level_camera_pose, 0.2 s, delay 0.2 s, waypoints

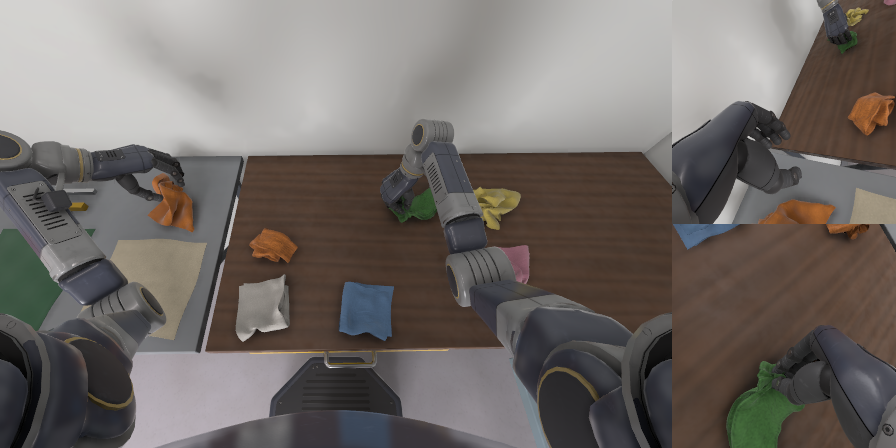R 189 626 452, 41 91 7, -90 41 -17, 0, tips 15 38 125, 22 52 126, 4 49 126, -13 47 122, -28 49 109. L -371 469 391, 19 97 15, -75 25 -61, 40, tips 15 -19 125, 21 -74 126, 4 -75 125, -12 -75 122, -28 -77 109. Base. Head 0 57. Camera 1471, 0 84 54, 100 0 0
R547657363541591507410541483000t500500500i500500500m500500500r500500500l500500500 L407617348519597515425525439040t500500500i500500500m500500500r500500500l500500500 B500500500 E500500

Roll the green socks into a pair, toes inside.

R545655362558580511421559484000t506541477i497477488m502487492r500501500 L407617348519597515425525439039m500501500r500499500l500499500 B499500500
